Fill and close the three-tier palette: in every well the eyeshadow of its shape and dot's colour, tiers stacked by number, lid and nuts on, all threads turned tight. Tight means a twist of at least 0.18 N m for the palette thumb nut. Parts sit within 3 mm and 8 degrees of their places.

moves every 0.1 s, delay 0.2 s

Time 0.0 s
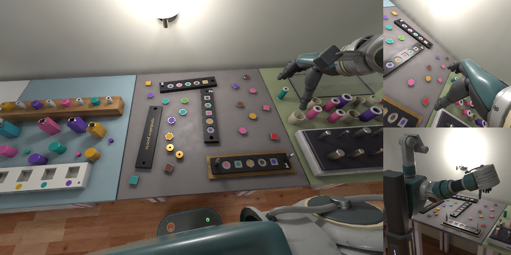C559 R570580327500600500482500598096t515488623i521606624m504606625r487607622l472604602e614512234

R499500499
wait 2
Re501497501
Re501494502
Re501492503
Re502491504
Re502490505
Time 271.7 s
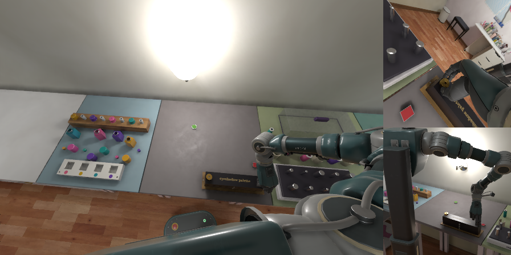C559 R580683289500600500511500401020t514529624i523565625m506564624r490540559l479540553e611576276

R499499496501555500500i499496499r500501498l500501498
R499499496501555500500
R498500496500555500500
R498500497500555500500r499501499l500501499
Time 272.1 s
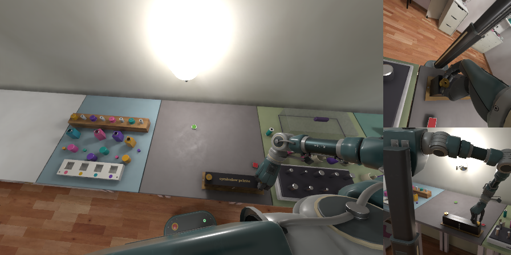C559 R579683289500600500438501422021t514529624i523565625m506564624r490541557l479541551e616571268

R497500497500554500500
R497500497500549500500
R497500497501541500500t502511497i500497499m500498499r500501500
R497500497501531500500t501504499i500499500m500499500r501500500
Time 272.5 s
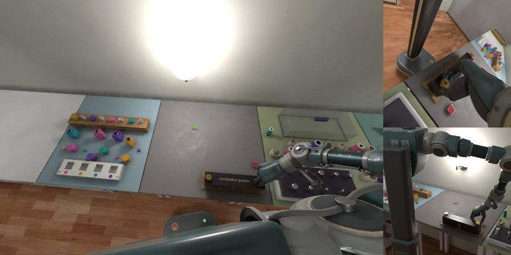C559 R579683290500600500401500485021t514528624i523564625m506564624r490542556l478541551e620565261

R497499497500522500500t501500500i500501500m500501500
R497499498500512500500t501499500i500502500m500501500r500499500
R498499498500505500500t501499500i500503500m500502500
R498500499t500498500i500504500m500503500
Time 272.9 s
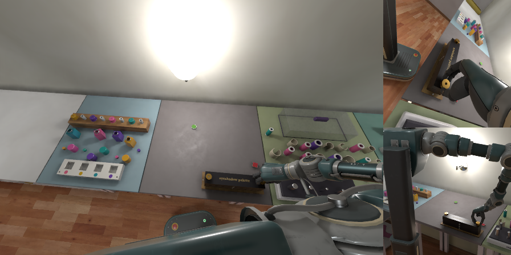C559 R579683290500600500402500518023t514526624i523565625m506565624r491542556l478542551e621562258

Rt501497500m500503500
hold
R499499499500499500500
R499499499500493500500i500501500m500502500r500499502l500499501
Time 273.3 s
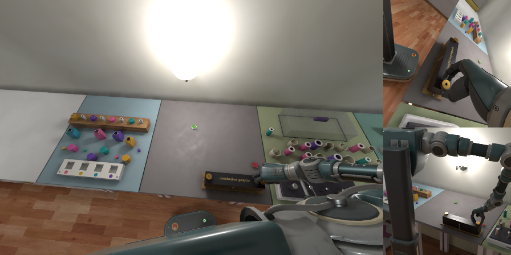C559 R579683290500600500402500519030t514524624i523569625m506568624r490542556l478542551e621562258

R499499500500484500500i500502500r500499506l500498505
R499500500500474500500m501502501r500499505l500499504
R500500500500466500500l501499506
R499500499500457500500r500500505
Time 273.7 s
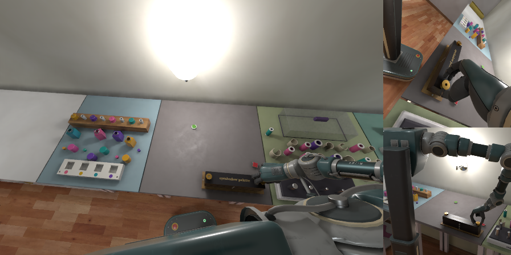C559 R579683290500600500400500499032t515523624i523570625m506570624r490540560l478540554e621564260

R499499500500450500500l501499504e491515521
R499499499499446500500l500500502
R500499500499445500500
R500500499499445500500r500500501l500500501
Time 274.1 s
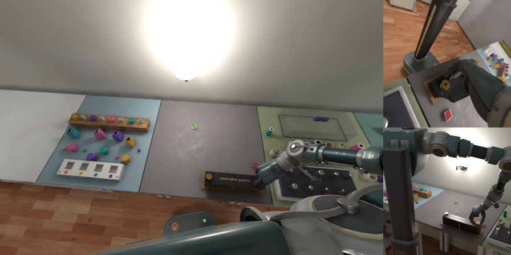C559 R579683290500600501422500437033t515523624i523571625m507570625r490540565l479539559e617569267

R499500499499445500500
R499500498499445500500
R499499499500445500500
R499499499500445501500e489506517
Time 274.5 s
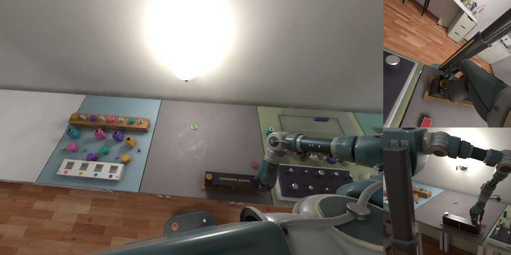C559 R580684289500600500489500401033t515523624i523571625m507570625r490540566l479539560e613575275

R498500498499445501500
R498500499499445500500
R498500499500447500500
R498500499500453500500
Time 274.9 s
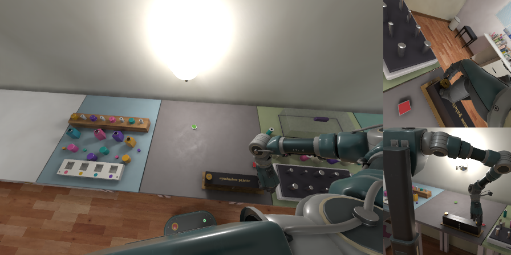C559 R580684289500600500562500422033t515523624i523571625m507570625r490540566l479539560e609577280

R499499499500460500500t500502500i501499500m500497500
R499499499500469500500t500508500i501493500m500492500
R499500499500480500500t500510500i500490500m500495500
R499500498500496500500t500504500m500495500
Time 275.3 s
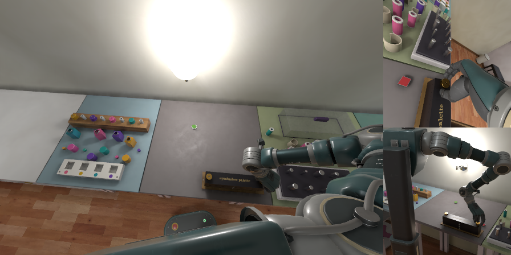C559 R580683290500600500595500470028t515525624i524569625m507568625r490540566l479539560e608578281

R499500499500511500500t500498500i500499501m499500500
R499500499500525499500t500504498i499500499m499496498r500500499l500500499
R499500498501534499500t501511497i499498499m499494498r500500497l500500497
R499500498501544499500t501513497i499495498m500493498l501500497e502496499
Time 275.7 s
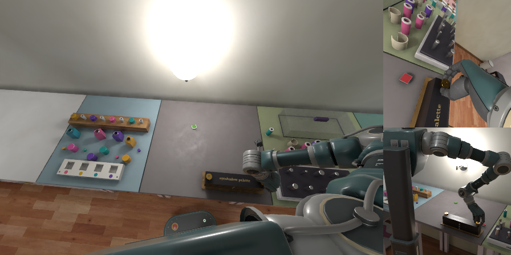C559 R580684290500600500592500460023t515527624i524564626m506565626r490540566l479539560e608579281

R500499498500551500500t502509499m500496499r500500497
R500499499500554500500t502510498r500500497l501501497
R500499498500555500500t503511497i499494498m500496498
R500499498501555499500t503513496i499493498m500495498r500500497
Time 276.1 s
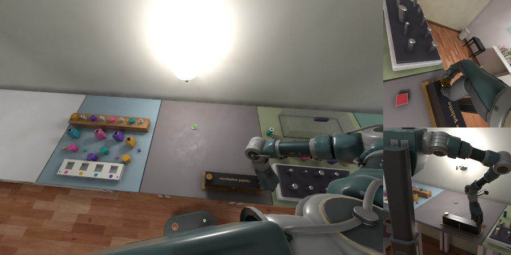C559 R580684289500600500547500412020t514529624i524564625m506563625r490540562l479539556e609578279

R500499497501555499500r500500497l500500498
R499499497500555500500i499494498l500500498
R499499497500555500500r500501497l500500498
R499499497500555500500
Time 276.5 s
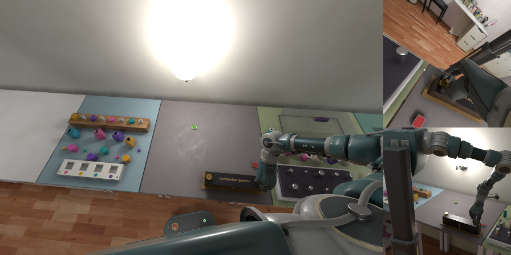C559 R579684289500600500471500404019t514529624i524564625m506562625r491540559l479540553e614574273

R499499497501555500500
R498499497501555500500t503514496m500497499r499501499l500501499
R498499497500554500500
R498499498500548500500
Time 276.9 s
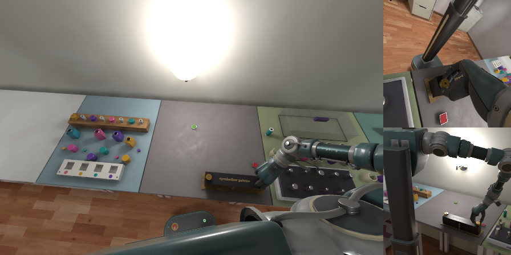C559 R579684290500600500412500452019t514528624i524563625m506562625r490541557l479540552e618569264

R497499498500541500500t503511497i499496499m500498499r500501499
R497499497501531500500t501504500i500499500m500499500r501500500
R497499497501522500500t500499500i500501500m500501500
R497499497500512500500i500501500m500501500r500499500
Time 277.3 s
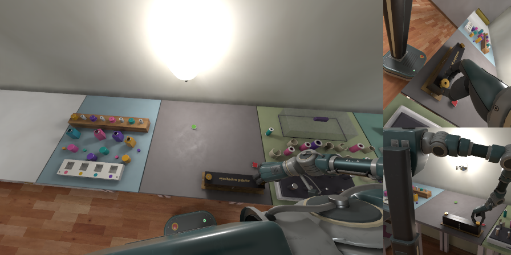C559 R579684290500600500400500509020t513528624i524564625m506562625r490542556l478541551e621563258

Rt502499500i500503500m500502500
Rt502499500i500503500m500503500
R499500498t502497500i500504500m500504500
hold
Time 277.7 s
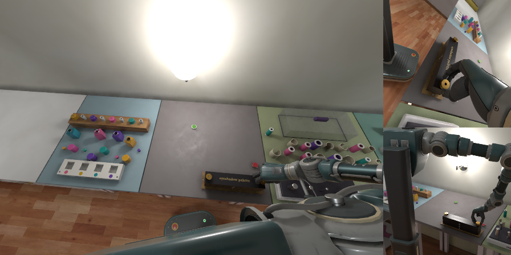C559 R579684290500600500402500520026t512524624i524566625m506564625r490541556l479541551e621562258

Rt501498499m500502500
R499499499500498500500t501500500i500501500m500503500r500499502l500499502
R499499499500492500500i500501500m500503500r500499506l500498505
R499500499500485500500i500502500r500500505
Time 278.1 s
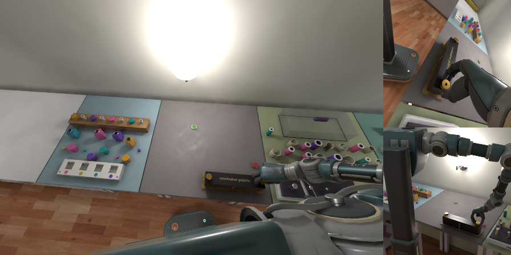C559 R579684290500600500402500519031t514522624i524569625m506568625r490541557l478541552e621563258

R499500499500475500500r500500504
R500500499500466500500t501500500r500500502l501500502
R500499499500457500500r500499503e493513518
R500499500500450500500r500500502l500500502
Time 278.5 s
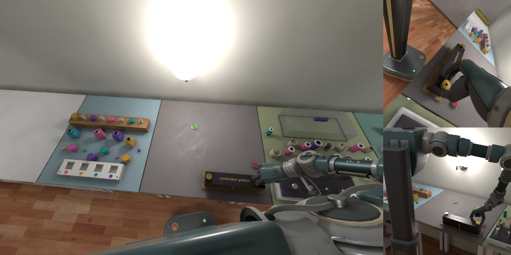C559 R579684289500600500401500486033t514523624i524570625m506570625r490540562l478539556e620565260

R499499501500446500500r500500502l500500502
R499500499499446500500r500500502
R500500499499446500500
R500499499500445500500l500500501
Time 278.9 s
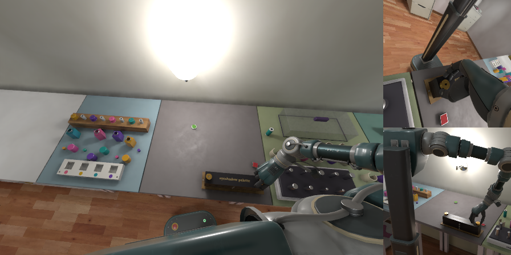C559 R579684289500600500436500423033t515523624i524571625m506570625r491540565l479539559e616571269

R499499499500445500500
R498500499499445500500
R498500499499445500500
R498500499499445501500e491506513
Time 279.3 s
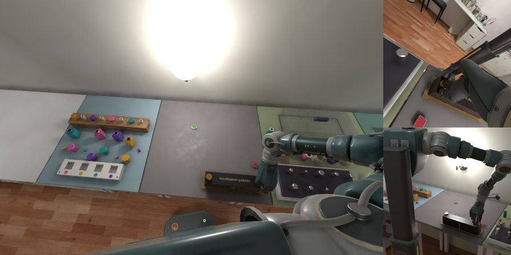C559 R580684289500600500508500400033t515523624i524571625m506570625r491540566l478539560e612576276

R498500499500446501500
R498499499500447500500
R498499498500453500500
R498500499500460500500t500503500i500499500m500498500
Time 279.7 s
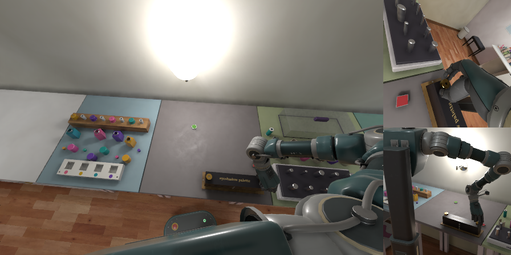C559 R580684289500600500575500434033t515523624i524571625m506570625r491540566l478539560e609578280

R499500499500470500500t500508500i500493500m500492500e499499502
R499500499500479500500t500505500i500495501m500496501
R499499499500496500500t500505499i500499500m500499500r500501499l500500499
R499499499500511499500t501508497i499499499m500499498r500500498l501500497
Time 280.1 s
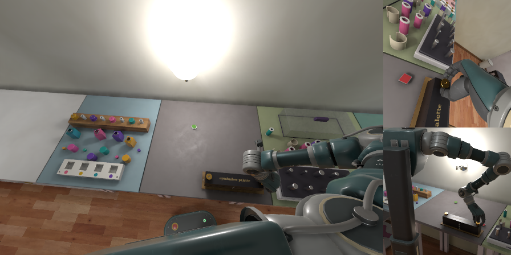C559 R580684289500600500596500472025t515526625i524567625m506566625r491540566l478539560e608579281

R500500499500525499500t501513496i499497498m500496497r500500497
R500500498501534499500m500496498r500500497l501501497
R501500498501544500500t501512497i500496499m500495499r500500497l501501497
R501499497500551500500r500500497
